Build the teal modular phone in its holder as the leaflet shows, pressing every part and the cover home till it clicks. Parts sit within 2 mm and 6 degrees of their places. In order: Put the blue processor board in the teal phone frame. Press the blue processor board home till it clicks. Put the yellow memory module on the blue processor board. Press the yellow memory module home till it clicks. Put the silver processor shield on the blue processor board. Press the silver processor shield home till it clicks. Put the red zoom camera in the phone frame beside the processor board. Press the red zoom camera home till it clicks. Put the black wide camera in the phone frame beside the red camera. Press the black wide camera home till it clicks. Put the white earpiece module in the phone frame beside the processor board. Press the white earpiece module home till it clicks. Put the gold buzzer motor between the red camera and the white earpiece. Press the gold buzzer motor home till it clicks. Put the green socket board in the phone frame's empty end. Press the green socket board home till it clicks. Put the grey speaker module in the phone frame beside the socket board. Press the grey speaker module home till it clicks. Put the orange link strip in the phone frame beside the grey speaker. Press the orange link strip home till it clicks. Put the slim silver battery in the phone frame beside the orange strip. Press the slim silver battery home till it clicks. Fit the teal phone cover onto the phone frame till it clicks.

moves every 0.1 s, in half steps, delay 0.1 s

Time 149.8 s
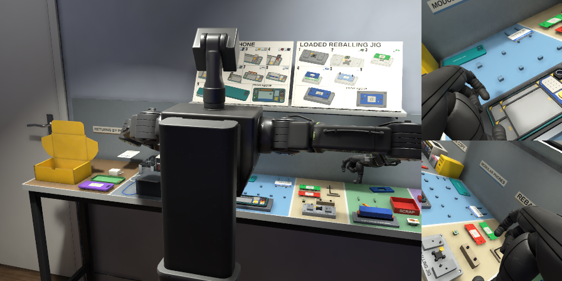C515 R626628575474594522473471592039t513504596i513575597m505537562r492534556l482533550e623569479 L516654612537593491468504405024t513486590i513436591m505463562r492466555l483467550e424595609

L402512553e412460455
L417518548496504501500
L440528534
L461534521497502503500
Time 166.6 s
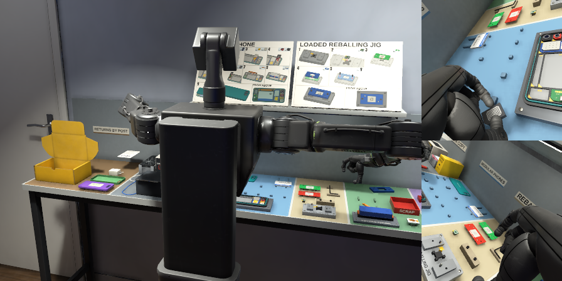C515 R626628575474594522473471592039t513504596i513575597m505537562r492534556l482533550e623568479 L510655630510598481411500454007t515475591i515449592m505462552r492465547l482465543e424571613

L522498472499546498500
L522500472499546498500
L522500472500546500500
L522502472500546500500
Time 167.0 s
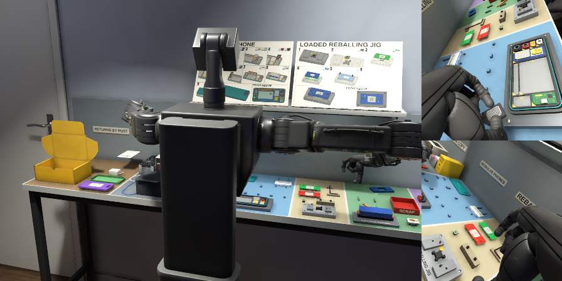C515 R626628575475594522473471592039t513504596i513575597m505537562r492534556l482533550e623568479 L515655626504598478402500481007t515475591i515449592m505462552r492465547l482465543e426577614

L522504472500546500500
L523506474499544498500
L522510476499542498500
L520514477500538500500
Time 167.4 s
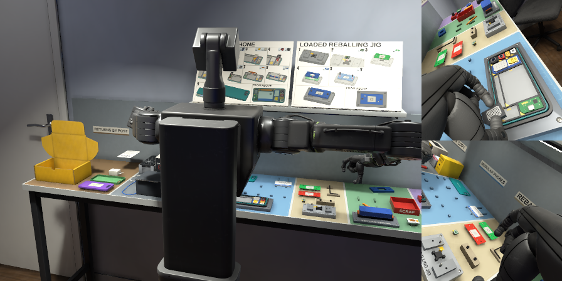C515 R626628575475594522473471592039t513504596i513575597m505537562r492534556l482533550e623568479 L519656621498597478400500509007t515475591i515449592m505462552r492465547l482465543e431584615

L517522480500530500500
L512532484500522500500e535524503
L507530489e526520502
L502520493e515510501
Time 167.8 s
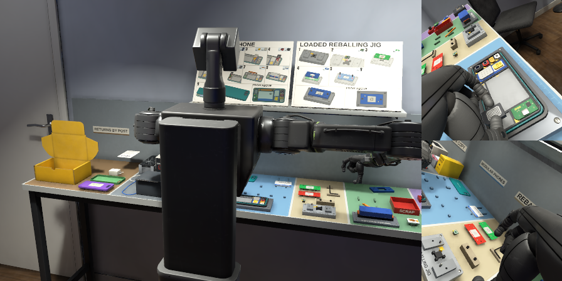C515 R626628575475594522473471592039t513504596i513575597m505537562r492534556l482533550e623568479 L522660618494597478404500526007t515475591i515449592m505462552r492465547l482465543e437589615

hold
L497500499502500499500
hold
hold
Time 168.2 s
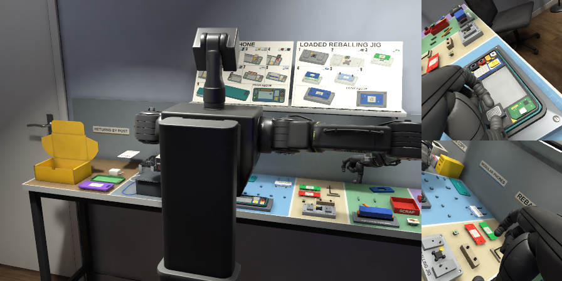C515 R626628575474594522473471592039t513504596i513575597m505537562r492534556l482533550e623568479 L522662618494597479404500527007t515475591i515449592m505462552r492465547l482465543e439590616

L496508501500498500500
L494516502
L494520502500498500500
L496516501
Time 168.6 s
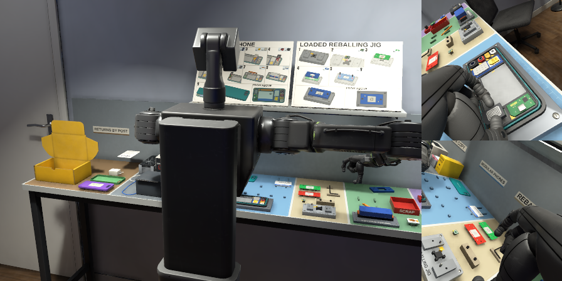C515 R626628575474594522473471592039t513504596i513575597m505537562r492534556l482533550e623568479 L522664618494597478404500527007t515475591i515449592m505462552r492465547l482465543e439590615

L497510499
hold
hold
hold
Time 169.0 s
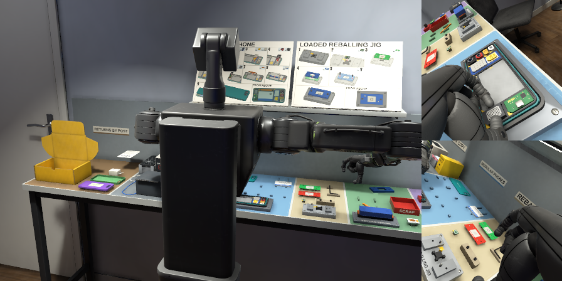C515 R626628575474594522473471592039t513504596i513575597m505537562r492534556l482533550e623568479 L522666618494597478404500526007t515475591i515449592m505462552r492465547l482465543e439592615

Lt501495498i501505498r500499500
Lt500498499i500502499
Lt500501500i500499500r500501500
Lt500502500i500498500r500501500
Lt500503500i500497500
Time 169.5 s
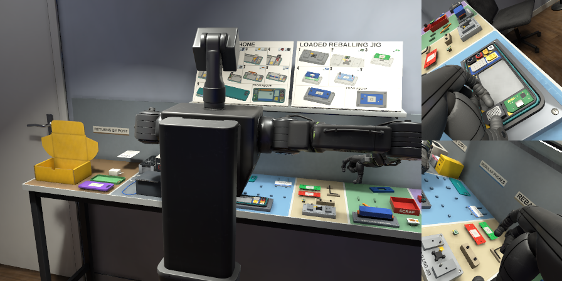C515 R626628575474594522473471592039t513504596i513575597m505537562r492534556l482533550e623568479 L522666618494597479404500526008t515475591i515449592m505462552r492465547l482465543e439592615

Li499495500m500501503r500500502l500500501
Lt499501500m500501506r500501505l500501503
Li500498500m500501507l501502504
Lt500499500m500501506l501501504
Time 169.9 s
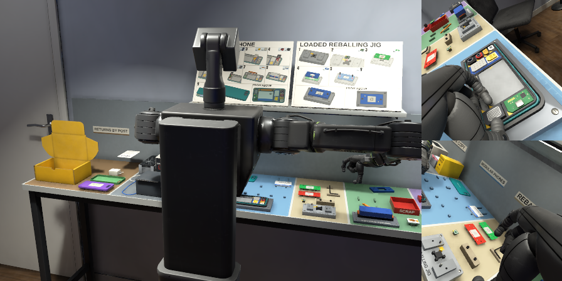C515 R626628575474594522473471592039t513504596i513575597m505537562r492534556l482533550e623568479 L522666618494597479404500526012t514478591i514444592m505463556r492466550l482466545e439592615

Lm500500504r500500502l500500503
Lr500500502l500500502
Lm500500502
Lm500500501r500500502l500500501
Ll500500501
Lt499503500i499497500
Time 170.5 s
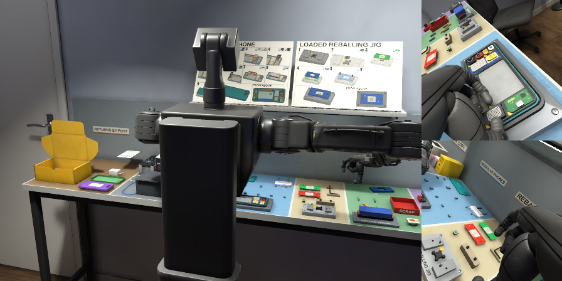C515 R626628575474594522473471592039t513504596i513575597m505537562r492534556l482533550e623568479 L522666618494597479404500526011t515477591i515444592m505464562r492466555l482467549e439592615

L497492499t499509501i499492499r500500501
L497484499t497513501i498487499
L497480499t499516505i499484505
L497478499t499512505
L490482501501500504500t500507504
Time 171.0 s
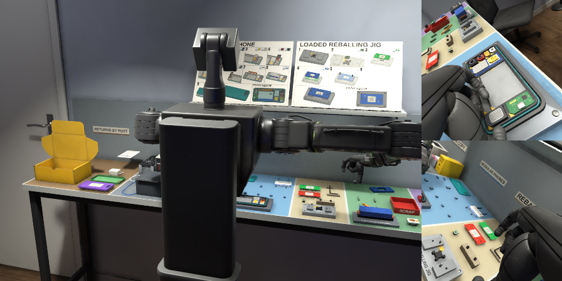C515 R626628575474594522473471592039t513504596i513575597m505537562r492534556l482533550e623568479 L522664618494598479404500526029t513489592i513432592m505464562r492467555l482467549e438591615

L482486504502500506500
L475490506503502510500
L470494505502502512500
L470498505502504512500
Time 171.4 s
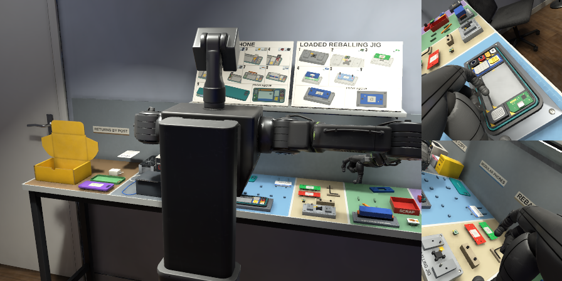C515 R626628575474594522473471592039t513504596i513575597m505537562r492534556l482533550e623568479 L519661619491597480404496526039t512496596i513425597m505464562r492467555l482467549e437588615

L472498505503502510500e501482504
L478502505502502508500e503486503
L482504504502502506500e505492503
L490504501e500500500
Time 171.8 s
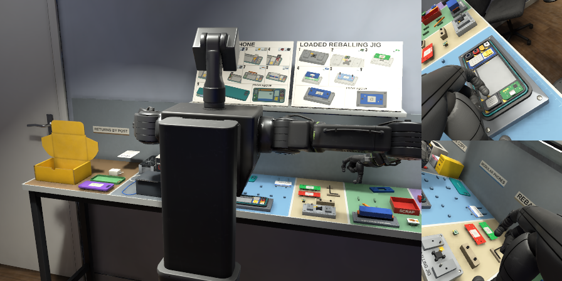C515 R626628575474594522473471592039t513504596i513575597m505537562r492534556l482533550e623568479 L515661620484597481404490528039t513496596i513425597m505464562r492467555l482467549e436585616

hold
hold
hold
hold
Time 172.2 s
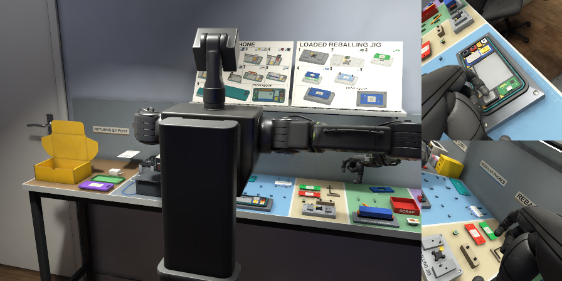C515 R626628575474594522473471592039t513504596i513575597m505537562r492534556l482533550e623568479 L513662620483597482405488528039t513496596i513425597m505464562r492467555l482467549e436585616

L496506499
L496512499
L495516497
L495516497
L495518497i499500501
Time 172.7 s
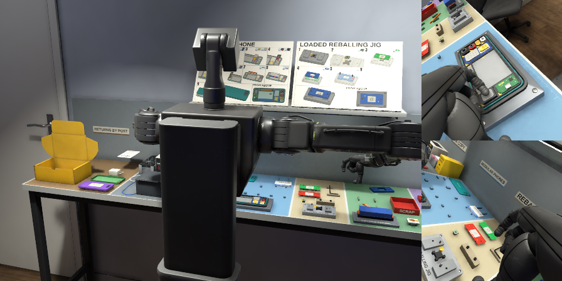C515 R626628575474594522473471592039t513504596i513575597m505537562r492534556l482533550e623568479 L513663621483597482405488529039t513496596i513425597m505464562r492467555l482467549e436586616

L495522497501500502500
hold
Li499499503
hold
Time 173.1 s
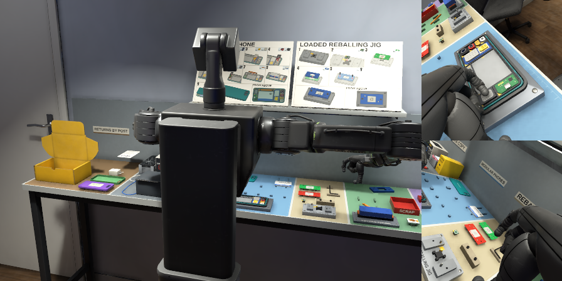C515 R626628575474594522473471592039t513504596i513575597m505537562r492534556l482533550e623568479 L514664620484597482405490529038t513496596i513427595m505464562r492467555l482467549e436587616

hold
R503500503498508501500t500505495i500494494 L491496499i498498504
R510502505496514501500t501511494i501489494 L491474499i498497504
R517504507496524501500t501511495i501489495 L487448500
R523506507494528502500t501511498i501490499 L481424500501496502500e475450500
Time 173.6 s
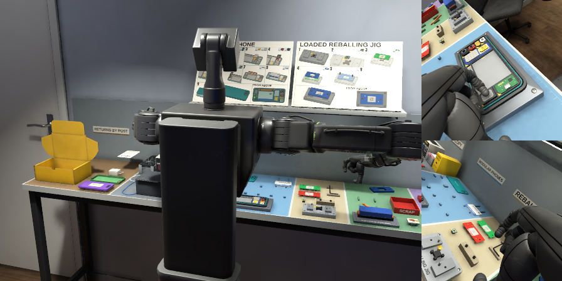C515 R627629575475594522476472593032t513509593i513569593m505537562r492534556l482533550e623568479 L513663620484597482405489529040t512496596i512425598m505464562r492467555l482467549e435587615

R530506507495534504500t501511499i501489500 L453416503499488496500i501501499e437446487
R532508508493538504500t501509500i501490500 L424422506499478492500i501502498
R533510512493542504500i501495500 L398442510498468488500
R533510512491544505500t500504500i500497500 L384460512498462486500
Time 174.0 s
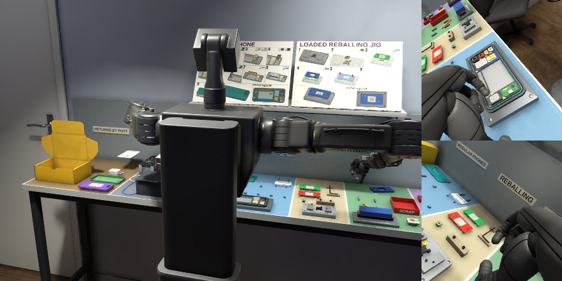C515 R632630577477595523496475597012t514522591i514556592m505537562r492534556l482533550e623567480 L506650621486597481403491522039t513496596i512425598m505464562r492467555l482467549e425578613

R536512514491544505500t499496499i500497499 L378476512499460484500
R536510514493544504500t500497499i501494498m500500499r500500498l500500498 L378482514501460485500e382498410
R537510511494542506500t501500500i500499500m500500501r499500500l500499500 L378484512501460485500e395498404
R537510511496542506500t501503500r500500501 L380484512501462485500e409498401
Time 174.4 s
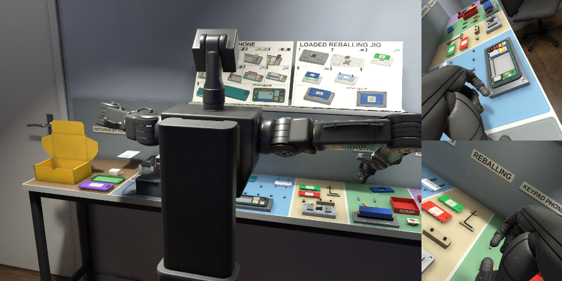C515 R638632579480595523519480596009t514523590i515553591m505537562r492534555l482533550e624563483 L489644623499598479400499502039t512496596i512426597m505464562r492467555l482467549e402577599

R535510510496538506500t500504500m500500501r500500501l500500501 L392484510502464487500
R531506505497536505500t499501499i500499499 L406482508505470488500
R527506506498532507500t500501500i500501500 L412482508505472490500
R524508509499534509500e490406619 L404478508505470490500
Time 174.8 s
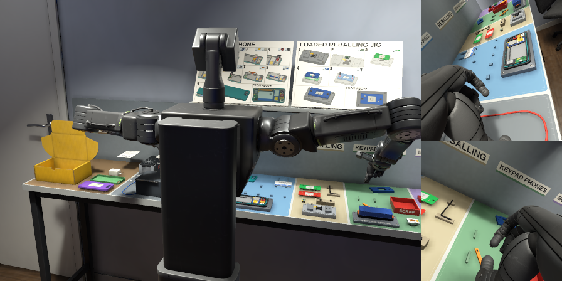C515 R646634582483595525546485588007t515525590i515552592m505536563r492534556l482533550e625554491 L467641626514598483403509476039t512496596i512426597m505464562r492467555l482467549e387577582

R528510514497536509500e484414633 L390472511505464488500
R530512515497540509500t500501500e483438630 L382466511506462487500
R534512514497542509500 L379464510508460487500
R537512509499544509500 L385464508509462489500
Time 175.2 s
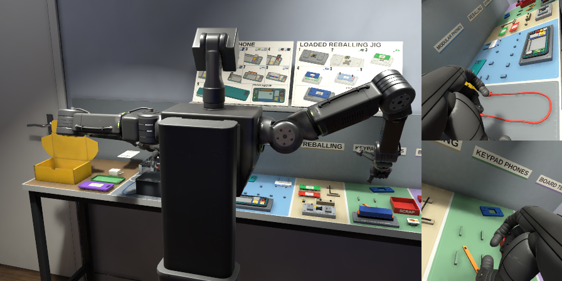C515 R651636584483595528564489576007t515525590i515553592m505536563r492534556l482533550e623540512 L449636628524597490411517457039t512496596i512426597m505464562r492467555l482467549e379576565

R539512508499544509500 L393466507509464489500
R537514509499542509500 L408470507508470491500
R537520511499542509500 L422476506508476493500e497510451
R537530511501542508500 L451486503505484496500e498510469
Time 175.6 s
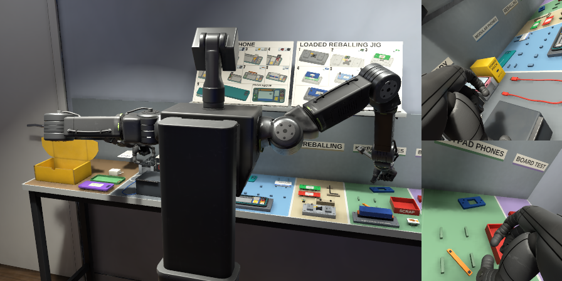C515 R657638587485594531583495556006t515526590i515553592m505536563r492534556l482533550e621537527 L430630630532595502425526440039t512496596i512426597m505464562r492467555l482467549e376576549

R537544511502540508500 L477494501
R530560507502532506500
R523572505501524504500
R513570502 L501498497
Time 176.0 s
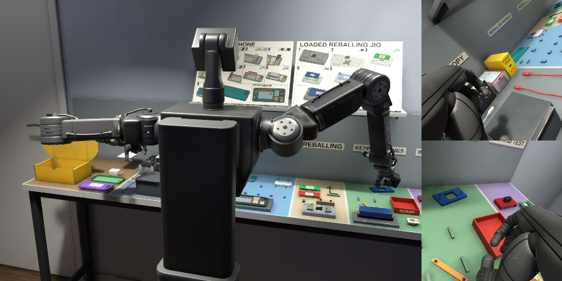C515 R664645589488593535594499535006t515526590i515553592m505536563r492534556l482533550e620542539 L423628631533594506430529435039t512496596i512426597m505464562r492467555l482467549e376577545

R506560498
R501536497
hold
R499502498
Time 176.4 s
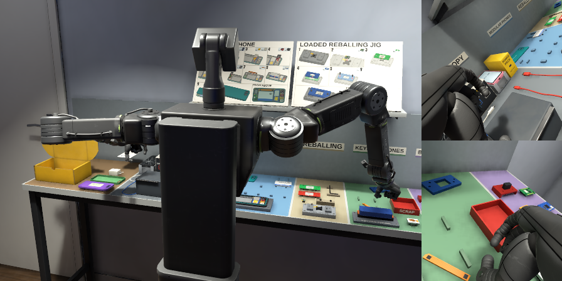C515 R666656590489593536596500529006t515526590i515553592m505536563r492534556l482533550e621551544 L423628631533594506429529435039t512496596i512426597m505464562r492467555l482467549e376577545

hold
hold
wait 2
R502498499 L503498497
hold
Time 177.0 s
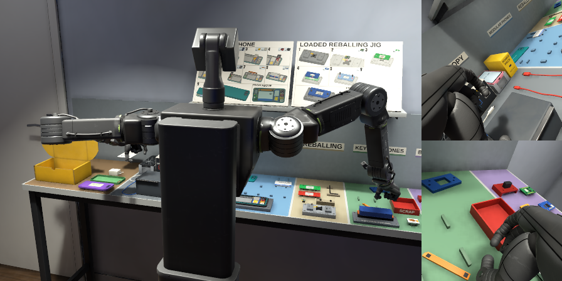C515 R666657590489593536596500529006t515526590i515553592m505536563r492534556l482533550e621552544 L423628631533594506429529435039t512496596i512426597m505464562r492467555l482467549e376577545

R501500497
R501500497
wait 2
R492510509496500499500
R485520524491500497500
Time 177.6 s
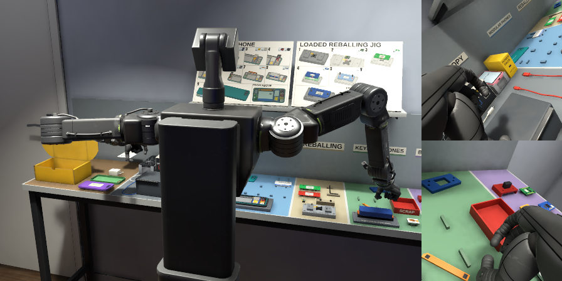C515 R666657590489593536596500530006t515526590i515553592m505536563r492534556l482533550e621552544 L424628631533594506429529435039t512496596i512426597m505464562r492467555l482467549e376577545

R474532538484500497500
R475526533486500496500
R483516520
hold
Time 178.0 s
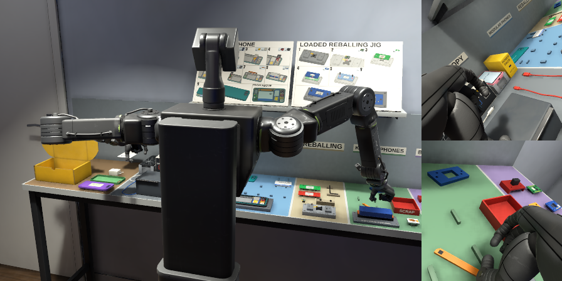C515 R663661595491595529596500530006t515526590i515553592m505536563r492534556l482533550e616555555 L424628631533594506429529435039t512496596i512426597m505464562r492467555l482467549e376577545

hold
hold
hold
R503478495503500501500
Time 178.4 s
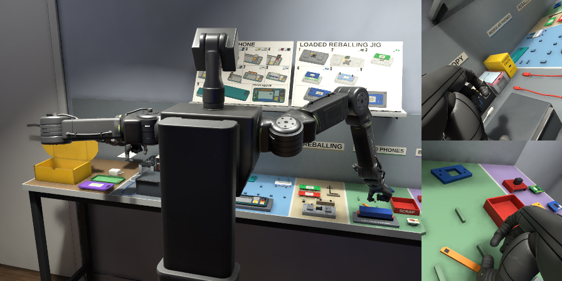C515 R662662596491596528596500529006t515526590i515553592m505536563r492534556l482533550e614555558 L424628631533594506429529435039t512496596i512426597m505464562r492467555l482467549e376577545

R503456489505500503500
R505432482509500503500
R505424477509500503500
R506426479509500503500
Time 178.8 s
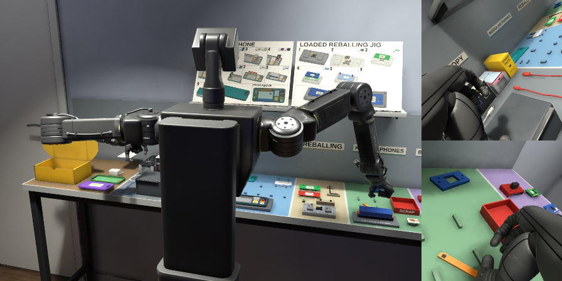C515 R662656595490595530596500529006t515526590i515553592m505536563r492534556l482533550e615550554 L424628631533594506429529435039t512496596i512426597m505464562r492467555l482467549e376577545

R505440482509500503500
R503462489
hold
hold
